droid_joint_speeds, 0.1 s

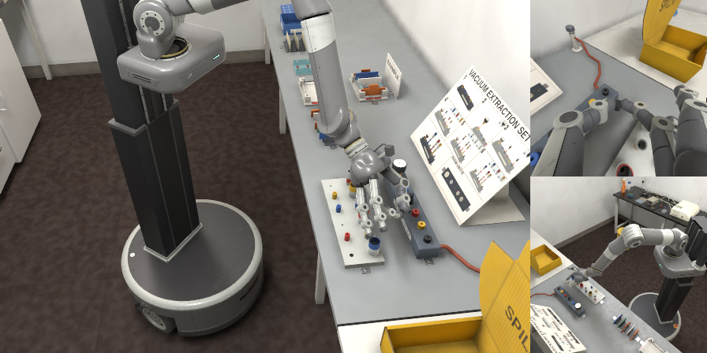R joints -23 64 -24 98 28 -33 113, 818 -30 128, 79 -24 -56, -27 -96 2, 7, tips 0 -17 175, 30 99 175, 0 13 178, -30 99 175. Torso joints 908. Base. Camera 1005 -917 1006, -42 62 -67, 84 54 -3

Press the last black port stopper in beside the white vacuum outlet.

[0.00, 0.38, -0.18, -0.80, 0.04, 0.58, -0.17, 1.00, 0.000, 0.000, 0.000, 0.000, 0.000, 0.000, 0.000, 0.000, 0.000, 0.000, 0.000, 0.000, -0.003, 0.000, 0.000, 0.00]
